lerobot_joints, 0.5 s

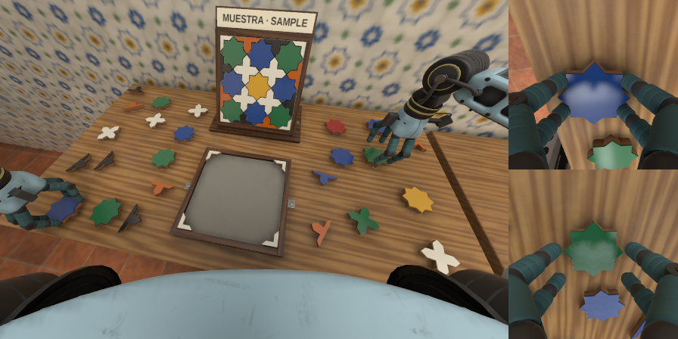R joints 111 75 -110 104 -84 90 34, 445 -377 46, -1 0 -100, -99 10 1, 62, tips 19 -39 131, 19 39 131, -19 39 131, -19 -39 131. L joints 105 119 -100 122 -94 97 -14, 273 496 19, 0 0 -100, 95 -32 0, 50, tips 19 34 131, 19 -32 131, -19 -32 131, -19 34 131. Torso joints 572. Base. Head 0 57. Camera 122 0 438, 54 0 -84, 0 -100 0
{"right_j1.pos": 111.4, "right_j2.pos": 75.1, "right_j3.pos": -109.8, "right_j4.pos": 103.8, "right_j5.pos": -84.3, "right_j6.pos": 89.9, "right_j7.pos": 33.8, "right_grip.pos": 56, "right_thumb_x.pos": 18.6, "right_thumb_y.pos": -39.1, "right_thumb_z.pos": 130.8, "right_index_x.pos": 18.6, "right_index_y.pos": 39.5, "right_index_z.pos": 130.9, "right_middle_x.pos": -18.6, "right_middle_y.pos": 39.5, "right_middle_z.pos": 130.9, "right_ring_x.pos": -18.6, "right_ring_y.pos": -39.2, "right_ring_z.pos": 131.0, "left_j1.pos": 105.4, "left_j2.pos": 118.6, "left_j3.pos": -100.3, "left_j4.pos": 122.5, "left_j5.pos": -94.4, "left_j6.pos": 96.9, "left_j7.pos": -14.2, "left_grip.pos": 45, "left_thumb_x.pos": 18.6, "left_thumb_y.pos": 33.9, "left_thumb_z.pos": 131.0, "left_index_x.pos": 18.6, "left_index_y.pos": -32.3, "left_index_z.pos": 131.3, "left_middle_x.pos": -18.6, "left_middle_y.pos": -32.4, "left_middle_z.pos": 131.3, "left_ring_x.pos": -18.6, "left_ring_y.pos": 33.7, "left_ring_z.pos": 131.2, "t1.pos": 571.8, "forward.pos": 0.0, "left.pos": 0.0, "turn_left.pos": 0.0, "pan.pos": -0.1, "tilt.pos": 57.3}

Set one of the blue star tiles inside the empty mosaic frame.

{"right_j1.pos": 111.4, "right_j2.pos": 75.1, "right_j3.pos": -109.8, "right_j4.pos": 103.8, "right_j5.pos": -84.3, "right_j6.pos": 89.9, "right_j7.pos": 33.7, "right_grip.pos": 56, "right_thumb_x.pos": 18.6, "right_thumb_y.pos": -39.3, "right_thumb_z.pos": 130.8, "right_index_x.pos": 18.6, "right_index_y.pos": 39.1, "right_index_z.pos": 130.8, "right_middle_x.pos": -18.6, "right_middle_y.pos": 39.1, "right_middle_z.pos": 130.8, "right_ring_x.pos": -18.6, "right_ring_y.pos": -39.2, "right_ring_z.pos": 130.9, "left_j1.pos": 106.4, "left_j2.pos": 112.8, "left_j3.pos": -93.2, "left_j4.pos": 130.4, "left_j5.pos": -87.0, "left_j6.pos": 103.3, "left_j7.pos": 1.2, "left_grip.pos": 32, "left_thumb_x.pos": 18.6, "left_thumb_y.pos": 25.5, "left_thumb_z.pos": 130.1, "left_index_x.pos": 18.6, "left_index_y.pos": -18.5, "left_index_z.pos": 128.4, "left_middle_x.pos": -18.6, "left_middle_y.pos": -18.7, "left_middle_z.pos": 128.4, "left_ring_x.pos": -18.6, "left_ring_y.pos": 19.3, "left_ring_z.pos": 128.4, "t1.pos": 571.9, "forward.pos": 0.0, "left.pos": 0.0, "turn_left.pos": 0.0, "pan.pos": -0.2, "tilt.pos": 57.3}
